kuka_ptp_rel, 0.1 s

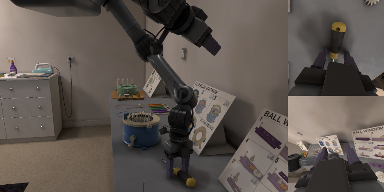R joints 50 66 -80 136 -5 -24 92, 435 -72 479, 59 71 -39, 58 -70 -41, 58. L joints 37 4 -84 47 -48 -35 56, 380 32 17, -1 0 -100, -87 -50 1, 56. Torso joints 748. Base. Camera 322 -689 473, -9 97 -23, 100 10 1

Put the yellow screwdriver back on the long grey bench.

R: PTP_REL {A1 0.00, A2 -0.09, A3 0.00, A4 -0.05, A5 0.01, A6 -0.03, A7 -0.01}
L: PTP_REL {A1 0.28, A2 1.42, A3 0.79, A4 3.31, A5 -1.83, A6 -1.45, A7 1.61}
